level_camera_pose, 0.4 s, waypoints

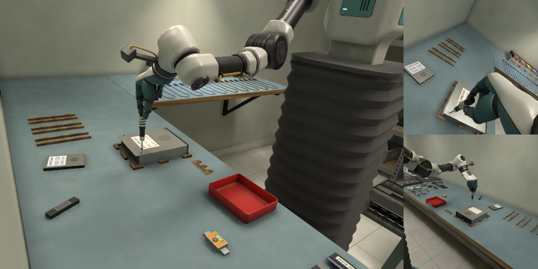R -131 263 726, -10 99 2, -53 -7 85, 3, tips 15 34 124, 16 62 125, 6 44 66, -9 40 59, -20 38 54. Base. Camera 1226, 4 40 92, 100 -9 0
R467566431490599502447493585003t500500500i500500500m500500500r500500500l500500500 B500500500

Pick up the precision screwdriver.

R467565432490599502447493585000t501512497i501489497l501500500
